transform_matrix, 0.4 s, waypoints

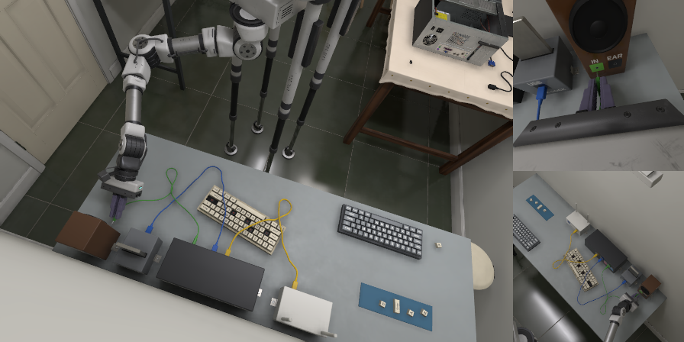R 938 90 53, 75 35 -56, 43 -90 0, 8. Base. Camera 899 544 945, -39 -23 -89, -66 74 10
matrix: 0.509 0.426 0.748 0.938 0.240 -0.905 0.352 0.090 0.827 0.000 -0.563 0.053; gripper: 0.008
base: 0.000 0.000 0.000

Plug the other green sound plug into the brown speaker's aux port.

matrix: 0.508 0.426 0.748 0.950 0.240 -0.905 0.352 0.095 0.827 0.000 -0.562 0.053; gripper: 0.000
